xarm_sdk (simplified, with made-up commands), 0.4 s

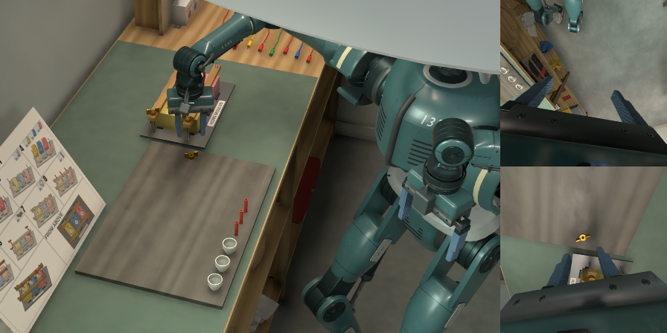R 370 -472 93, 0 0 -100, 90 -44 0, 48. L 323 263 345, 0 0 -100, 0 100 0, 110. Base. Camera 1153 849 1336, -44 -60 -66, -82 57 4
right.set_servo_cartesian([370.3, -471.9, 92.8, -179.8, 0.2, 63.6])
right.set_gripper_position(369)
left.set_servo_cartesian([323.2, 263.0, 344.9, 180.0, 0.0, 180.0])
left.set_gripper_position(850)
base.move(0.0, 0.0, 0.0)

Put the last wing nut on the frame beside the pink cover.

right.set_servo_cartesian([377.0, -460.1, 57.7, -180.2, 0.0, 71.0])
left.set_servo_cartesian([323.3, 262.8, 345.0, 180.0, 0.0, 180.0])
base.move(-0.1, 0.0, 0.0)
